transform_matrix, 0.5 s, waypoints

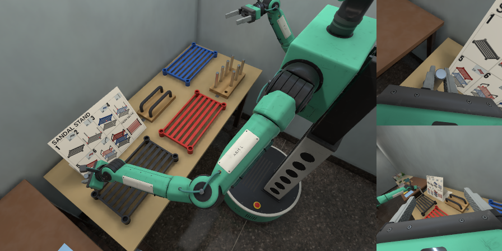R 517 -138 501, 50 86 -15, 82 -52 -24, 110. L 578 829 173, 65 45 -61, 57 -82 1, 19. Base. Camera 9 816 1074, 37 -44 -82, -77 -64 0
right matrix: 0.282 0.821 0.496 0.517 0.002 -0.518 0.856 -0.138 0.959 -0.241 -0.147 0.501; gripper: 0.110
left matrix: 0.496 0.572 0.654 0.578 0.360 -0.820 0.445 0.829 0.791 0.014 -0.612 0.173; gripper: 0.019
base: 0.000 0.000 0.000

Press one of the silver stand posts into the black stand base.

right matrix: 0.281 0.821 0.496 0.517 0.001 -0.517 0.856 -0.138 0.960 -0.240 -0.146 0.501
left matrix: 0.502 0.573 0.648 0.579 0.360 -0.820 0.446 0.859 0.786 0.010 -0.618 0.144; gripper: 0.000
